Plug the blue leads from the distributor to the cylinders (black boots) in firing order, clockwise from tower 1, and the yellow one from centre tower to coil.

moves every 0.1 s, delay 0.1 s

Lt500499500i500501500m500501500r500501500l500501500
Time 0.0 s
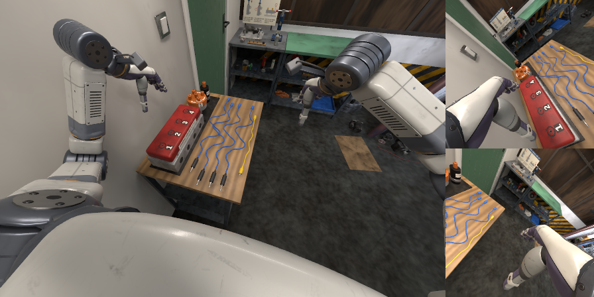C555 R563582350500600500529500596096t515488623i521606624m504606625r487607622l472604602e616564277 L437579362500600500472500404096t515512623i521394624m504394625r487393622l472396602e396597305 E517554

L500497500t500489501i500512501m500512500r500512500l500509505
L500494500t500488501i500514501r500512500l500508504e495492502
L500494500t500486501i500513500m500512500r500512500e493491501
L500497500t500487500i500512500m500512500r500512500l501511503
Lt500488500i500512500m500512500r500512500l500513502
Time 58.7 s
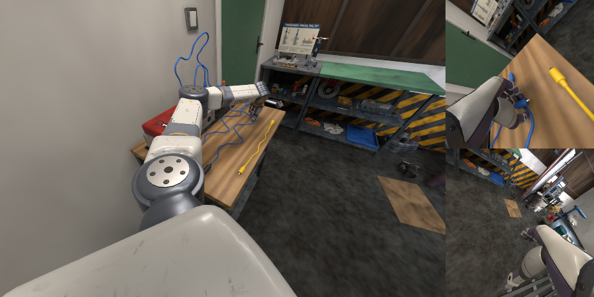C544 R628585262500600500590500544096t515488623i521606624m504606625r487607622l472604602e610568173 L543615440481598509459500409031t515476625i521431625m504430625r487430622l473428610e473557368 E564543

hold
Lt500494500i500504500m500504500r500505500l500504500
Lt500495500i500504500m500505500r500505500l500505500
Lt500495500i500504500r500505500l500505500
Lt500495500i500504500m500505500r500505500l500506500
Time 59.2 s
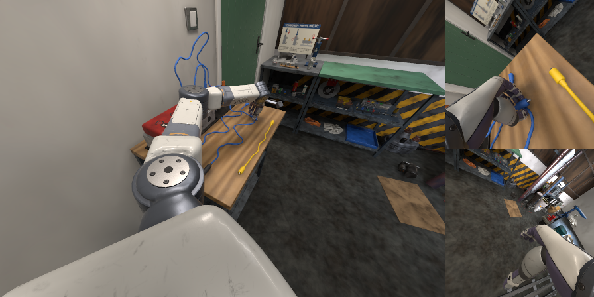C544 R628585262500600500590500544096t515488623i521606624m504606625r487607622l472604602e610568173 L543615440481598509459500409017t515469625i521437625m504437625r487438622l473435610e473557368 E564543

Lt500494499i500505500m500505500r500505500l500506500
Lt500493498i500503499m500502499
Lt502479493i499510497m500505498r500503500l500504500
Lt503468486i499516494m500508496
Lt504466484i499518493m500510496
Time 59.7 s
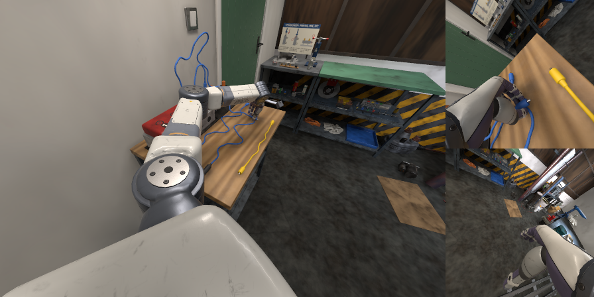C544 R628585262500600500590500544096t515488623i521606624m504606625r487607622l472604602e610568173 L543615440481598509459500409012t515465624i521438625m504438625r487443622l473442610e473557368 E564543

Lr501505498
hold
Lt503468485
hold
hold
L501489499e500492501
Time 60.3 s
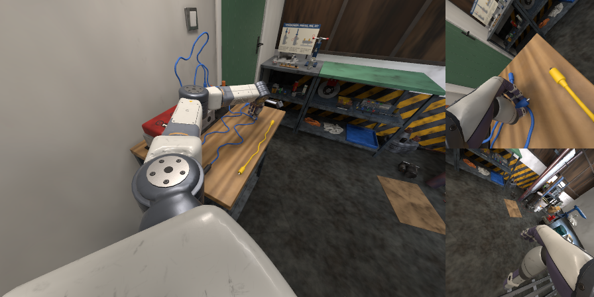C544 R628585262500600500590500544096t515488623i521606624m504606625r487607622l472604602e610568173 L543615440481598509459500409011t516464624i521438626m504439625r487444622l473442610e473557368 E564543

L502478499e501490501
L502470499500500501500
L500468499501500502500
L497464500501500504500
L492462502502499507500
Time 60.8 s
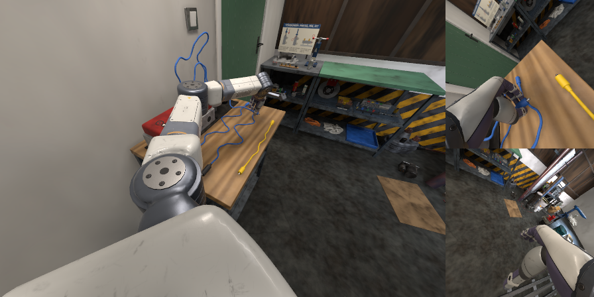C544 R628585262500600500590500544096t515488623i521606624m504606625r487607622l472604602e610568173 L543602440479597510459500409011t516464624i521438626m504439625r487444622l473442610e473552368 E564543

L487458503503499510500
L483455504504500513500
L482453504504500514500
L482452504504499514500
L481451505504499515500e510480498
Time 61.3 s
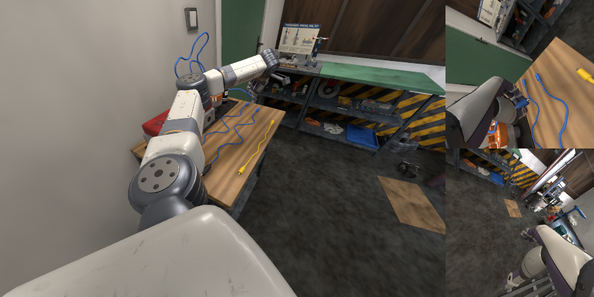C544 R628585262500600500590500544096t515488623i521606624m504606625r487607622l472604602e610568173 L535579441460590515460497408011t516464624i521438626m504439625r487444622l473442610e476546368 E564543

L479452506504499515500
L477456507505499516500
L474462510505499517500
L471469514505499518500
L469477518506499518500
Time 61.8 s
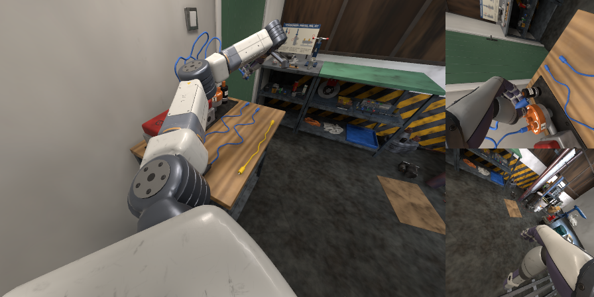C544 R628585262500600500590500544096t515488623i521606624m504606625r487607622l472604602e610567173 L521555446436574520463493407011t516464624i521438626m504439625r487444622l473442610e479538367 E564543

L466488521506500518500
L464498524506500518500
L462508527505499519500
L462515528505499518500
L462519529506500517500e491511502
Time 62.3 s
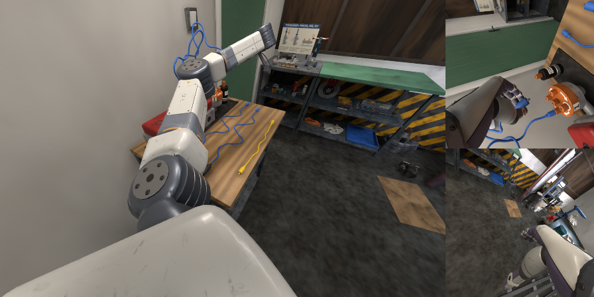C544 R628585262500600500590500544096t515488623i521606624m504606625r487607622l472604602e610567173 L502552458415547525467490406011t516464624i521438626m504439625r487444622l473442610e477540367 E564543

L461521529506500517500e492510501
L464520527505500516500
L469518524504500514500
L477514518503500510500
L484509512502500507500
